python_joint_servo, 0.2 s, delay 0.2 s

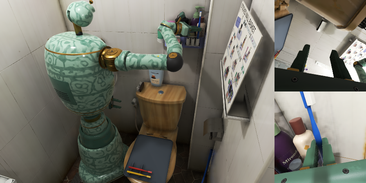R joints 107 80 -83 120 53 -106 -69, 525 -526 817, 70 -69 -15, -70 -71 -2, 11. L joints 6 6 -36 45 151 -77 160, 262 -31 215, 16 -99 1, 26 5 96, 45. Torso joints 324. Base. Camera -608 -885 1228, 64 49 -60, 56 -83 -7
right.servo_j([1.862, 1.391, -1.449, 2.088, 0.924, -1.856, -1.196])
right.gripper.move(0.011)
left.servo_j([0.112, 0.107, -0.630, 0.791, 2.641, -1.338, 2.797])
left.gripper.move(0.045)
torso.move(0.324)
base.move(0.000, 0.000, 0.000)

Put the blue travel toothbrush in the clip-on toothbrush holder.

right.servo_j([1.859, 1.391, -1.450, 2.086, 0.930, -1.856, -1.203])
right.gripper.move(0.000)
